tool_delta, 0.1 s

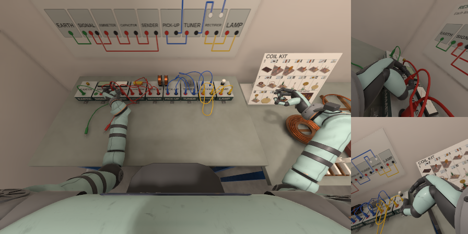R 410 382 324, -85 34 40, 42 0 91, 11, tips 15 23 91, 14 56 91, 5 36 62. L -364 498 488, 0 17 99, 100 0 0, 0, tips 15 -30 90, 16 -47 90, 6 -38 52. Base. Head 0 55. Camera 578, 0 86 50, 100 0 0

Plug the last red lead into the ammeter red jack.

R500500500500500500501t500500500i500500501m500500499 L499500500t503480487i504519487m500500500 B500500500 E500499
